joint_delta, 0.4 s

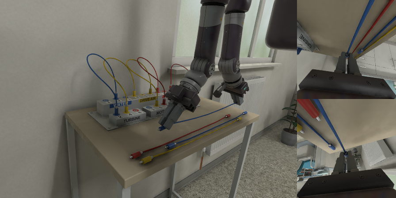R joints -1 58 41 85 87 -41 12, 358 -331 52, -2 -65 -76, 99 -10 6, 11. L joints -34 74 15 88 127 -44 0, 362 135 51, 0 67 -75, -100 -4 -4, 11. Torso joints 899. Base. Camera 10 507 284, 73 -62 -30, -63 -78 6

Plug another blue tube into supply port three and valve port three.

R556337506611528588550489 L533344530623486574589489 B500500500
